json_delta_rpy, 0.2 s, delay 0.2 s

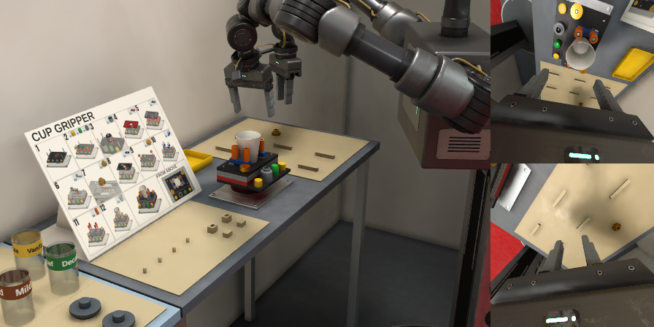R 442 -277 172, 0 0 -100, 49 -87 0, 36. L 519 -30 214, -14 -19 -97, 90 -44 -4, 86. Base. Camera 455 1579 728, 5 -92 -38, -100 -5 0

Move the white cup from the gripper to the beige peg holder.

{"left": {"position": {"x": 3.6, "y": 4.1, "z": -9.4}, "rotation": {"roll": 3.2, "pitch": -2.6, "yaw": -0.2}}}
